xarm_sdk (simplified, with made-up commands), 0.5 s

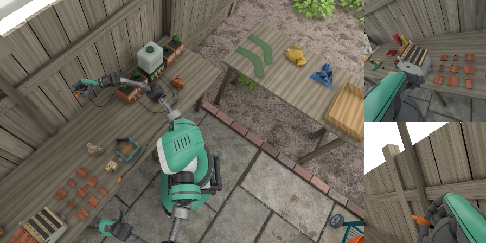R 676 -280 524, 60 66 -44, 80 -48 37, 0, tips 18 36 105, 18 58 109, 7 45 63, -10 43 56, -22 41 51. L 490 336 307, -1 -23 -97, -100 1 1, 96, tips 15 12 123, 21 -106 124, 4 -106 125, -13 -107 122, -28 -104 102. Base. Camera 227 402 1678, -9 -42 -91, -100 4 8
right.set_servo_cartesian([676.4, -280.1, 523.6, 140.1, -54.9, 93.3])
right.set_gripper_position(4)
right.move_thumb(18.4, 36.1, 105.4)
right.move_index(18.2, 58.1, 108.8)
right.move_middle(6.7, 45.1, 62.8)
right.move_ring(-10.3, 43.1, 55.8)
right.move_little(-21.8, 41.4, 50.7)
left.set_servo_cartesian([489.8, 336.4, 306.9, 179.4, -13.4, -90.2])
left.set_gripper_position(850)
left.move_thumb(15.1, 12.0, 123.1)
left.move_index(21.1, -105.7, 124.2)
left.move_middle(4.0, -106.2, 125.3)
left.move_ring(-12.5, -106.9, 121.5)
left.move_little(-28.1, -104.4, 102.2)
base.move(0.0, 0.0, 0.0)

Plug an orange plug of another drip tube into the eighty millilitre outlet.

right.set_servo_cartesian([575.0, -281.1, 601.2, 133.7, -63.2, 99.7])
right.set_gripper_position(0)
right.move_thumb(21.7, 60.9, 86.8)
right.move_index(26.2, 30.1, 82.8)
right.move_middle(6.7, 44.7, 63.0)
right.move_ring(-10.1, 42.5, 55.8)
right.move_little(-21.4, 41.4, 50.7)
left.set_servo_cartesian([490.0, 336.3, 306.6, 179.4, -13.3, -90.2])
base.move(0.1, 0.1, 0.0)
